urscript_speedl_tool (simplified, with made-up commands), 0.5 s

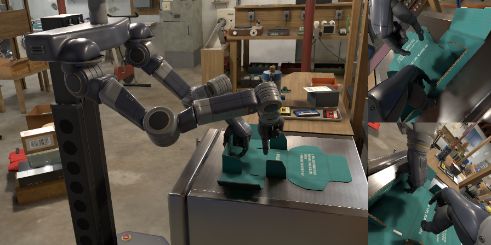R 242 507 1082, 6 100 4, 26 -5 96, 30, tips 15 15 124, 15 78 125, 6 44 75, -10 40 66, -21 39 60. L 152 566 1174, -19 98 11, -84 -22 49, 25, tips 15 -18 124, 16 -71 124, 6 -43 74, -10 -40 66, -21 -39 59. Base. Camera 1438, -2 36 93, 100 5 0

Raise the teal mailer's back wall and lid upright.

right: speedl(in_tool([-0.050, -0.118, -0.020, -0.37, -0.30, -0.04]), a=5)
right: rq_move(218)
right: set_thumb([0.002, 0.015, 0.000])
right: set_index([0.000, -0.015, 0.000])
right: set_middle([0.000, 0.000, 0.000])
right: set_ring([0.000, 0.000, 0.000])
right: set_little([0.000, 0.000, 0.000])
left: speedl(in_tool([0.000, 0.000, 0.000, 0.00, 0.00, 0.00]), a=5)
left: rq_move(155)
left: set_thumb([0.000, 0.000, 0.000])
left: set_index([-0.001, -0.005, -0.001])
left: set_middle([0.000, 0.000, 0.000])
left: set_ring([0.000, 0.000, 0.000])
left: set_little([0.000, 0.000, 0.000])
set_base([0.000, 0.000, 0.000])
